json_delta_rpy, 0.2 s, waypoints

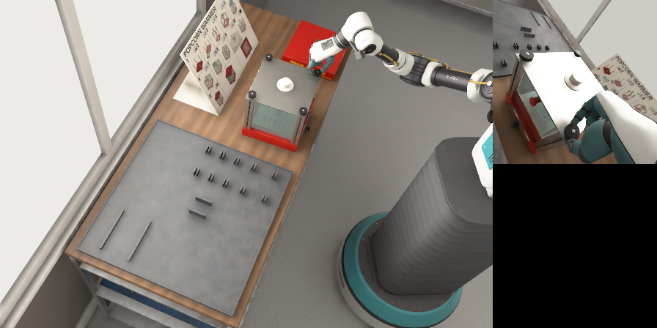R 520 -419 234, 0 1 -100, 99 10 0, 9, tips 8 29 123, 16 62 124, 6 43 64, -10 41 57, -21 40 52. Base. Camera 940 753 1583, -10 -51 -86, -100 5 8

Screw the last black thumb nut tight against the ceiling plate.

{"arm": {"position": {"x": -0.4, "y": -1.6, "z": 0.0}, "rotation": {"roll": -0.7, "pitch": 0.0, "yaw": -5.9}, "grip": 0.00, "thumb": {"thumb_x": 14.1, "thumb_y": 30.9, "thumb_z": -11.9}, "index": {"index_x": 4.1, "index_y": -26.4, "index_z": -12.3}, "middle": {"middle_x": 0.0, "middle_y": 0.5, "middle_z": -0.8}, "ring": {"ring_x": 0.0, "ring_y": 0.5, "ring_z": -0.5}, "little": {"little_x": 0.2, "little_y": 0.4, "little_z": -0.4}}}
